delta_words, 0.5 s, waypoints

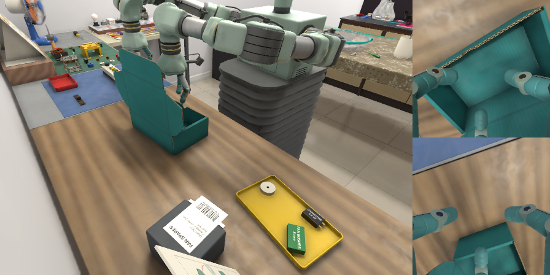R -258 363 913, 0 100 -1, 99 0 -13, 65, tips 0 -40 143, 35 20 143, -35 21 143. L -103 384 750, 0 100 0, 71 0 -70, 65, tips 0 40 143, 35 -20 143, -35 -20 142. Base. Camera 512, 1 60 80, 100 -1 0

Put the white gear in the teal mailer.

R left 2 up 2 away 5 ccw 3 close 1t500501500i500500500m500500500 L right 0 open 4t500503501i503498501m497498502 B500500500
